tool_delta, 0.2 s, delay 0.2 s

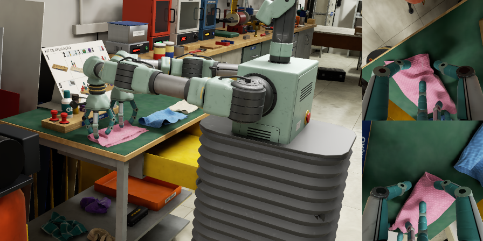R -200 554 1654, 4 100 -2, 88 -5 -48, 54, tips 0 -35 147, 31 17 147, -31 18 147. L -272 555 1515, 4 100 -2, -88 4 48, 54, tips 0 35 146, 31 -18 146, -30 -17 147. Base. Camera 1382, 2 31 95, 100 -6 0

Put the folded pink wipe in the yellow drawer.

R500499512500500500501t500500500i500500500m500500500 L500500512500500500499t500500500i500500500m500500500 B500500500
